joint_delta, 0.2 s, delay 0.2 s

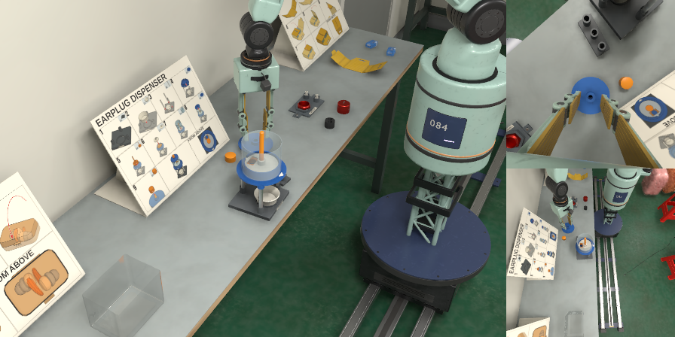R joints 48 43 119 0 17 -93, 473 -491 60, 0 0 -100, 71 -71 0, 52. Torso joints 144. Base. Camera 1810 303 1141, -67 -40 -62, -52 86 0

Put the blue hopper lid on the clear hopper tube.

R500517502499480501500 B500500500
